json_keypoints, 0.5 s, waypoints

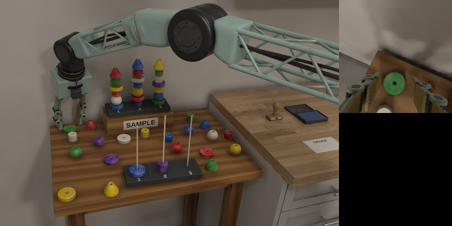R 1005 705 51, 32 9 -94, 27 -96 0, 64. Base. Camera -197 729 720, 83 -30 -47, -31 -95 5
{"arm": {"points": [967.0, 695.0, 163.9, 993.6, 745.5, 50.3, 1016.5, 665.0, 50.7]}, "base": [0.0, 0.0, 0.000]}

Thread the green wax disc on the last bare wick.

{"arm": {"points": [966.6, 695.0, 148.3, 994.8, 746.6, 35.6, 1017.8, 666.2, 35.6]}}
